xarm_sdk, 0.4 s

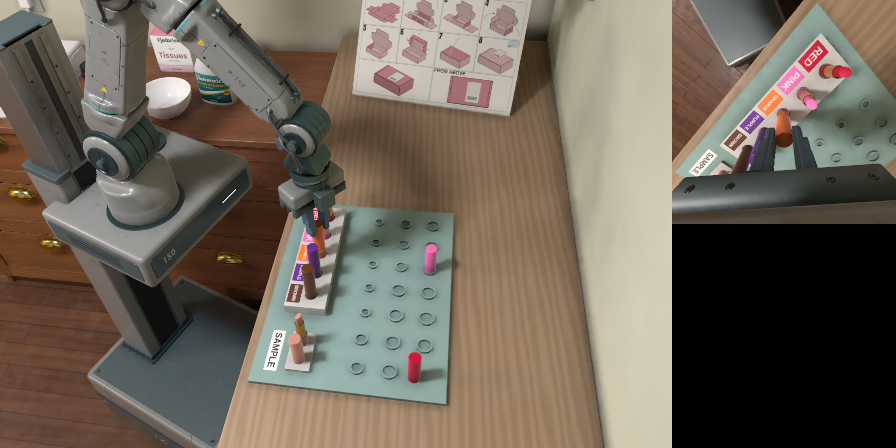R 462 62 110, 0 1 -100, 34 94 1, 19. Camera 927 -548 912, -39 57 -72, 86 51 -6
arm.set_servo_cartesian([461.6, 61.7, 110.0, 179.5, 0.1, 159.8])
arm.set_gripper_position(149)

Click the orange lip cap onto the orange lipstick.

arm.set_servo_cartesian([461.2, 61.6, 89.8, 179.5, 0.2, 159.8])
arm.set_gripper_position(0)
